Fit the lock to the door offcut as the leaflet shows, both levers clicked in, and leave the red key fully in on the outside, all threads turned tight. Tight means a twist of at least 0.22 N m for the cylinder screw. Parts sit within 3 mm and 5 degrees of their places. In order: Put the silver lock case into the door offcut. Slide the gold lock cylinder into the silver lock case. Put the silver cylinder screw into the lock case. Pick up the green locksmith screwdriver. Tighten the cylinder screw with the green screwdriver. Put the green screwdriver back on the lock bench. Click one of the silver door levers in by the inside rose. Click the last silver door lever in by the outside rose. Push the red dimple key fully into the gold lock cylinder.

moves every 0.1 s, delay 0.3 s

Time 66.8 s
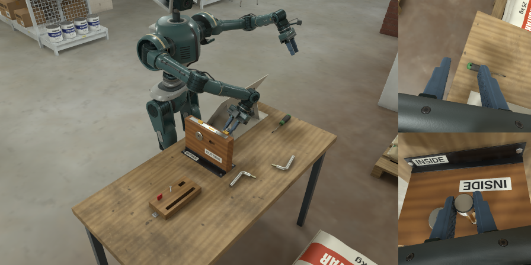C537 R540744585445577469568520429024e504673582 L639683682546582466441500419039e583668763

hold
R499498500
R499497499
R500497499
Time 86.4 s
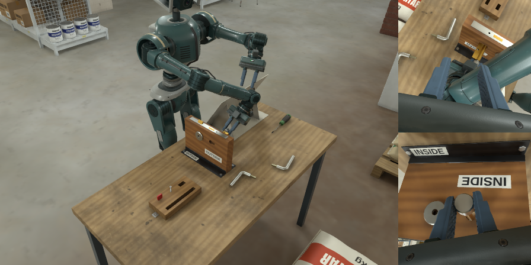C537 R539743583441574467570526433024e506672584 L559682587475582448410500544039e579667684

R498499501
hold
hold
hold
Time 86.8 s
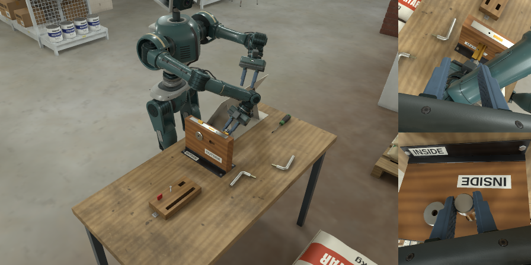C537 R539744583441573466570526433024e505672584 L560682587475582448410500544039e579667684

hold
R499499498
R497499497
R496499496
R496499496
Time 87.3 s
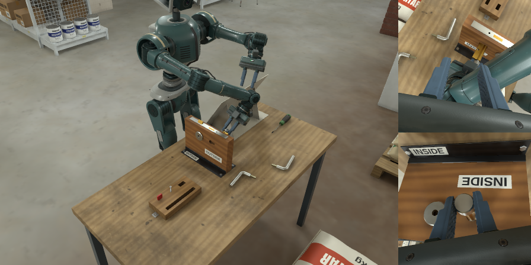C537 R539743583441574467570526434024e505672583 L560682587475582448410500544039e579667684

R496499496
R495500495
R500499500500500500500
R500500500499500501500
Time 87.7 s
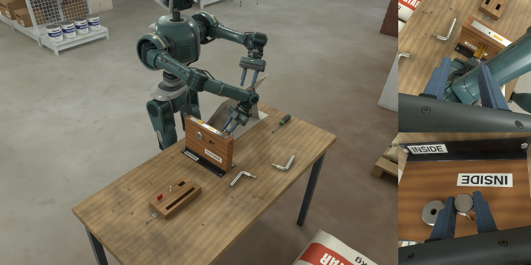C537 R537743582442574467570526434024e504671581 L560682587475582448410500544039e579667684

hold
hold
hold
hold
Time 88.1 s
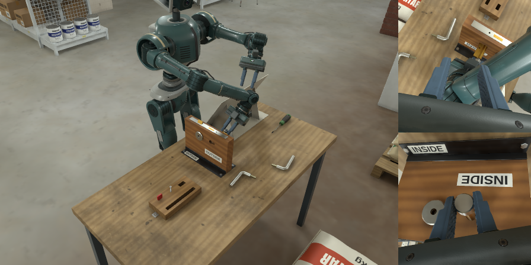C537 R537743582442574467570526434024e504671582 L559682587475582448410500544039e579667684

hold
R500500499
hold
R500500499499500500500
R499500499
R498500500
hold
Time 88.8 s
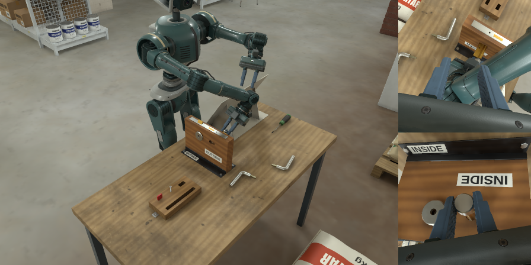C537 R537743582441574467570526434024e504671582 L560682587475582448410500544039e579667684

R498499500
R498498500
R499498499
R500498498
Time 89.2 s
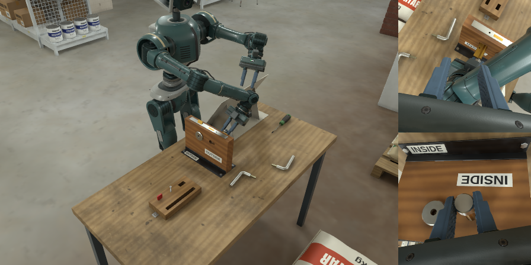C537 R537743582442574466571525434024e504671582 L560682587475582448410500544039e579667684

hold
R500500497
R500501497
R499502498
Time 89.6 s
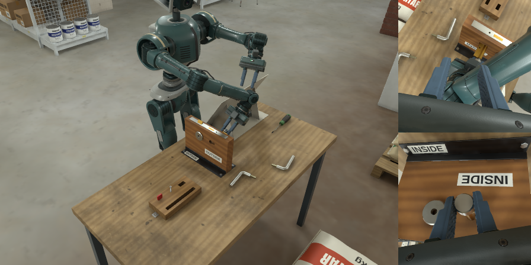C537 R537743582442574467570526434024e504671582 L560682587475582448410500544039e579667684

R498501500
R497501501
R497499501
R498498500
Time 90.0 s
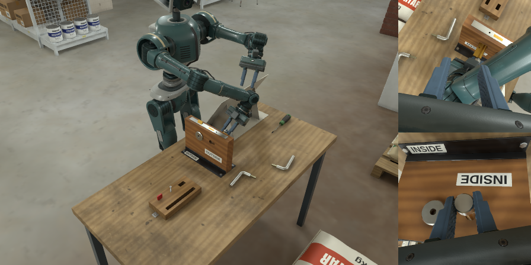C537 R538743582441574466570525434024e504671582 L560682587475582448410500544039e579667684

hold
R499500497
R498500496
R496500494
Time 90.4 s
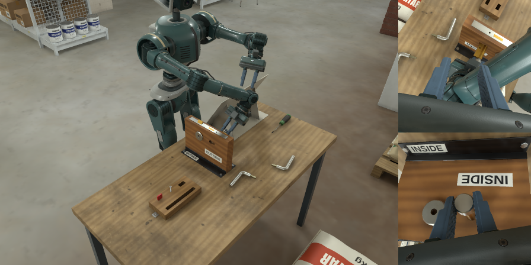C537 R537743582442574466571525434024e504671581 L560682587475582448410500544039e579667684

R494500493
R500500499
hold
hold
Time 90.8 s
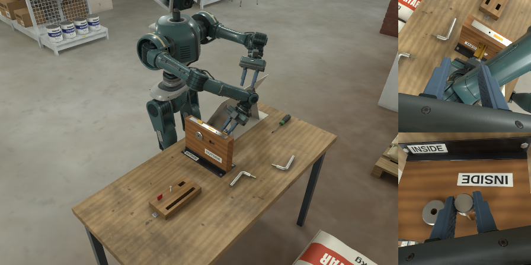C537 R537743582442574466571525434024e503671581 L560682587475582448410500543039e579667684

hold
hold
hold
R501500498495500500500
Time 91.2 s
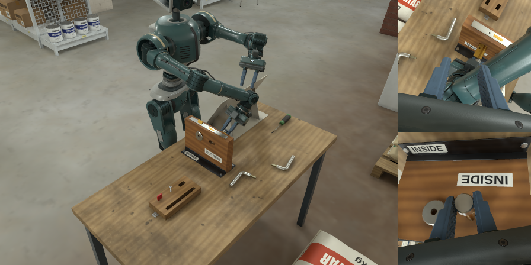C537 R537743582442574466570525434024e504671582 L559682587475582448410500544039e579667684

R501500498492499500500
R501499499493499500500
hold
hold
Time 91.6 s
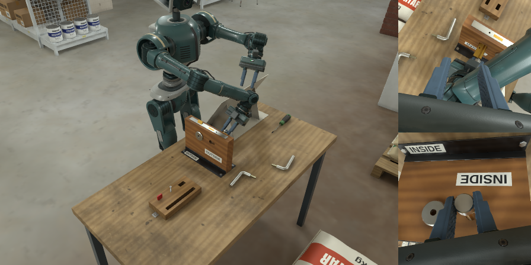C537 R537744582442572463571522433024e505671583 L560682587475582448410500544039e579667684

hold
R500498499499500500500
R500499499
R499500498
R500500499
hold
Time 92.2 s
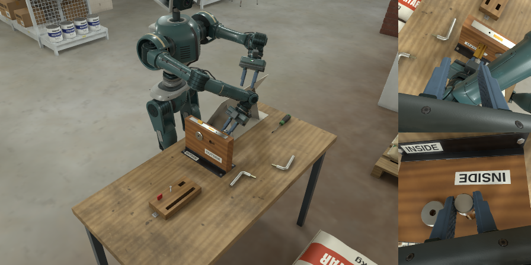C537 R537744582442572461571521433024e505671583 L560682587475582448410500544039e579667684

R499500500
hold
R498499500
R499498500
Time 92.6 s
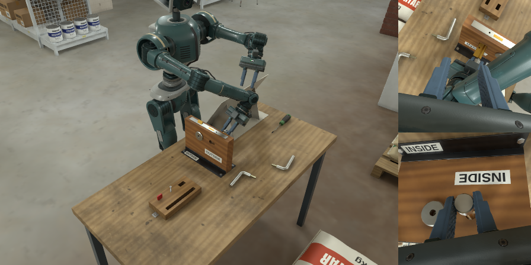C537 R537744582442571461571521432024e505672583 L560682587475582448410500544039e579667684

hold
R500498499
R501498498
hold
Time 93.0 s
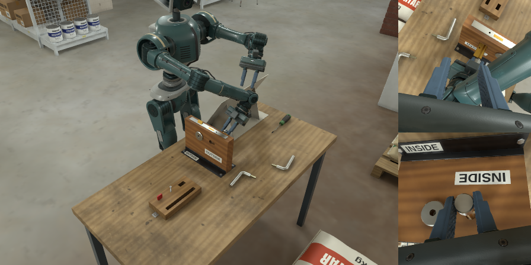C537 R537744582442572461571521433024e505671583 L560682587475582448410500544039e579667684

R502499498
R501501498
R500501499
R499502500
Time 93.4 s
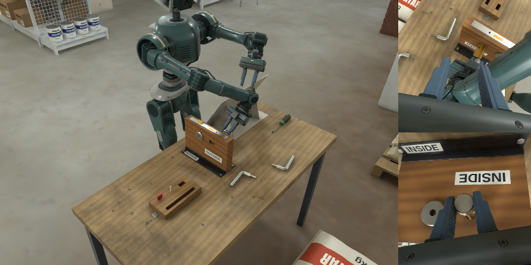C537 R538744581442572462570521432024e505672583 L559682587475582448410500544039e579667684

R498501501
R498500502
R498499502
R498497501
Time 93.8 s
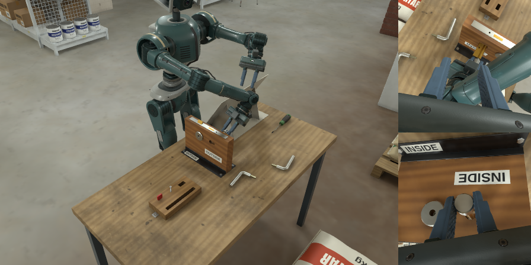C537 R538744581441571461571521432024e505672584 L560682587475582448410500544039e579667684

R499497501
R500497500
R501498499498501500500
hold
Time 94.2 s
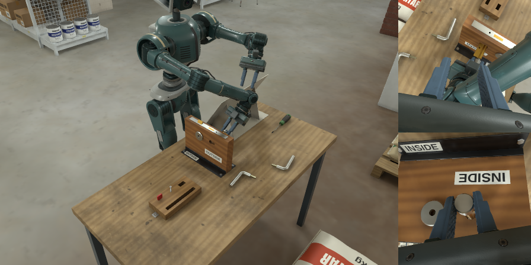C537 R537744582442572461572521434024e505671583 L560682586475582448410500544039e579667684

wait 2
R499498498
R498498497
R497498496497500500500
R495498494
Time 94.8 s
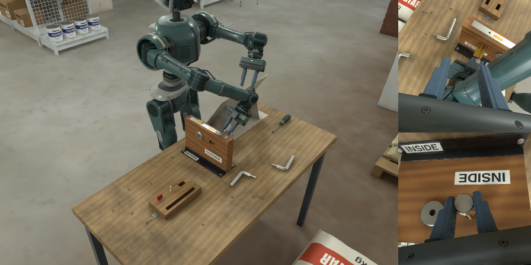C537 R537744582442571461571521433024e505671583 L560682587475582448410500544039e579667684

R500499500500500500500
R500499499499500500500
hold
R499499499
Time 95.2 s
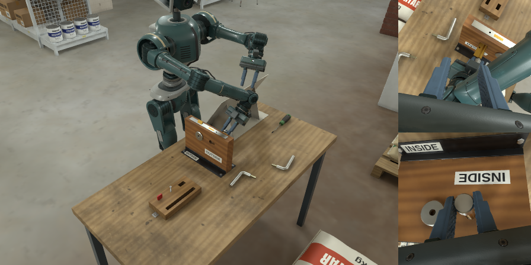C537 R537743582442572461571521433024e505671583 L560682587475582448410500544039e579667684

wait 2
R500499499498500500500
R500498498497500500500
R500498497
hold
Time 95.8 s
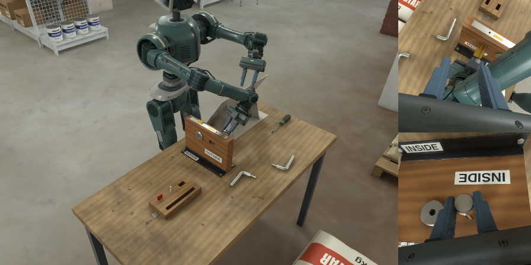C537 R537744582442572461571521433024e505671583 L560682587475582448410500544039e579667684

R500497498
R499497498
R499497499
R499498499
R499499499
R499500498
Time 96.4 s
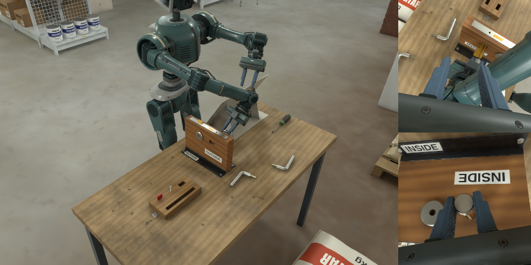C537 R537744582442571461571521433024e505671583 L560682587475582448410500544039e579667684

R500500498
R500499497
R501498497
R500497497
R500496498
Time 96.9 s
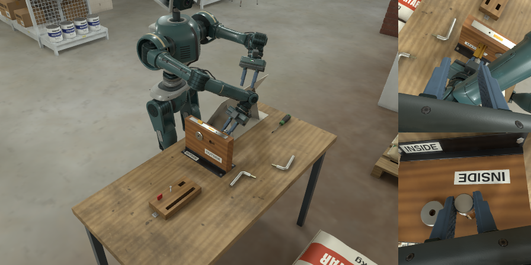C537 R537744581442571460571520433024e505671583 L560682587475582448410500544039e579667684

R499496498
R498497499
R498499499
R498500499
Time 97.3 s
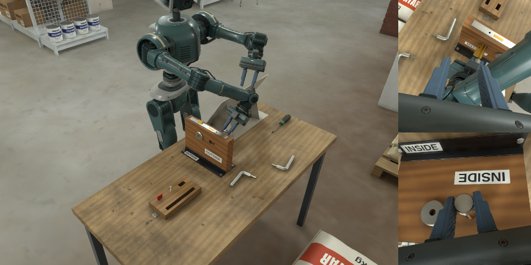C537 R538743581442571461571521433024e505671583 L560682587475582448410500544039e579667684

R498500498
R498498497
R497498496
R495498494
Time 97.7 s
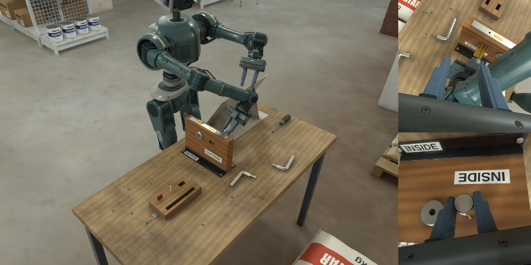C537 R537744582442571460571520433024e505671583 L560682587475582448410500544039e579667684

R500499500500500500500
R500499499498500500500
R500499499498500500500
hold
hold
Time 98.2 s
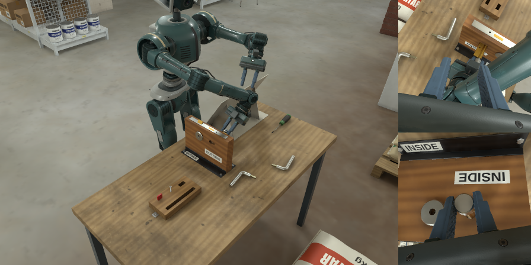C537 R537743582442572461571521433024e505671583 L560682587475582448410500544039e579667684

hold
R500498499494500503500
R500498498491499504500
R500497499493499503500
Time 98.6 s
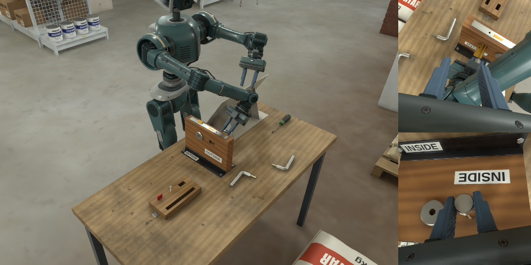C537 R537743582442571461571521433024e505671583 L560682587475582448410500544039e579667684

R500497499
hold
hold
hold
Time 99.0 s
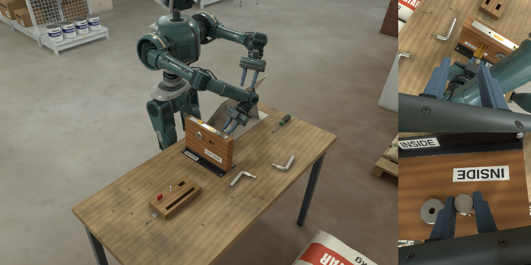C537 R537743581440566456571519432024e507672586 L560682587475582448410500544039e579667684

R501498499
hold
R501499499
hold
R500499499
R500499500
R499499500
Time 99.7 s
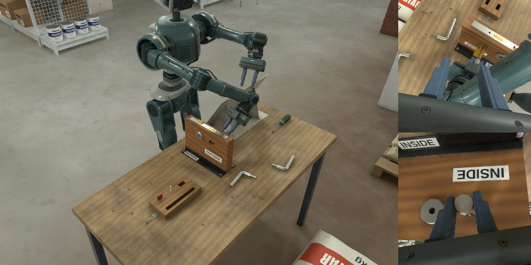C537 R538744581439566456570519432024e507673586 L560682587475582448410500544039e579667684

R499498500
R500497500
hold
R501497499
R501497498
R502497498
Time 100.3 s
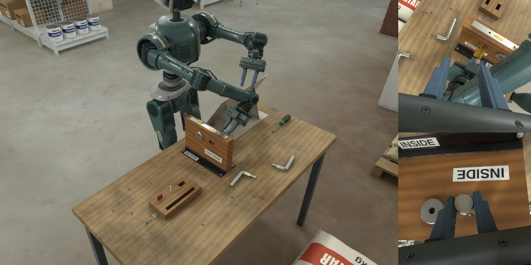C537 R537744581440566456571519432024e507672586 L560682586475582448410500544039e579667684

R502499498
hold
R501501499
R500501500
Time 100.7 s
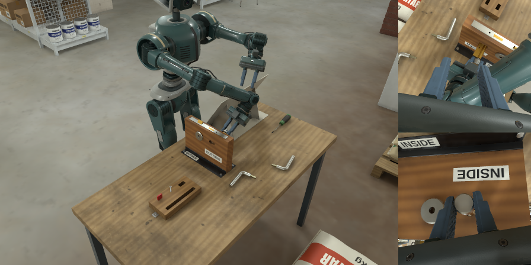C537 R538743581439566456570520432024e507673586 L559682587475582448410500544039e579667684

R499501501
R498499501
R498498501
R499497501
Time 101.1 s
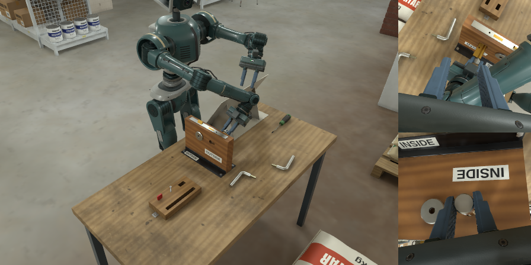C537 R538744581439565455571519432024e507673586 L560682587475582448410500544039e579667684

R500496500
hold
R501498499
R501498499497501500500
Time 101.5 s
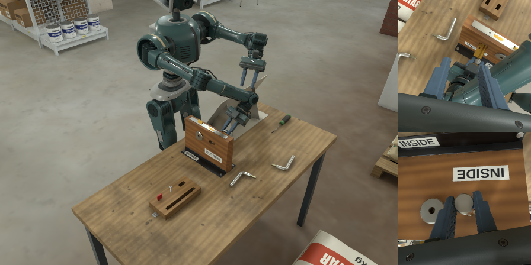C537 R537743581440566455572519433024e507672586 L560682586475582448410500544039e579667684

hold
hold
R500498499
R498497498
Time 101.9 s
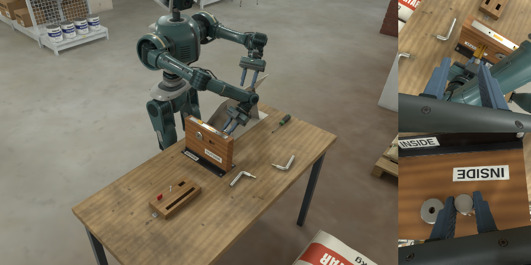C537 R537743581439566455571519432024e507672586 L560682587475582448410500544039e579667684

R497497496
R496498495497500500500
R500499500499500500500
R500499500498500500500
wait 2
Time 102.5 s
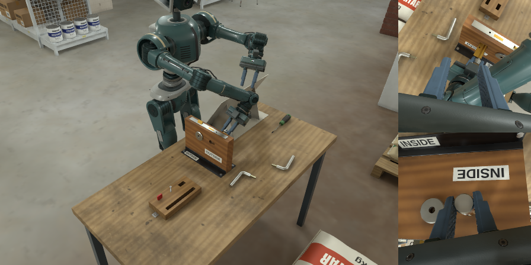C537 R537743581440566455571520433024e507672586 L560682587475582448410500543039e579667684

hold
hold
R500498499498500500500
R500498498497500500500
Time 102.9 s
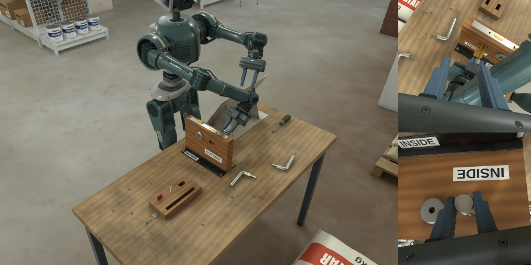C537 R537743581440566455571519432024e507672586 L560682587475582448410500544039e579667684

R501498497
R501499498
R500499498
R499499499
hold
R499498499
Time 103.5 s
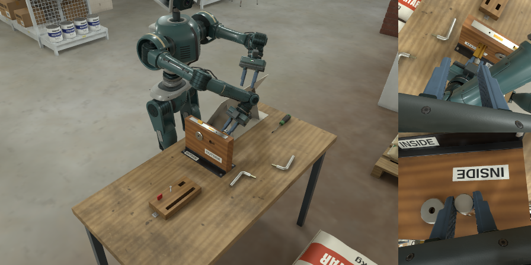C537 R538743581439565455571519432024e507673586 L560682587475582448410500544039e579667684

R499497499
R499496499
R500496498
R501497497
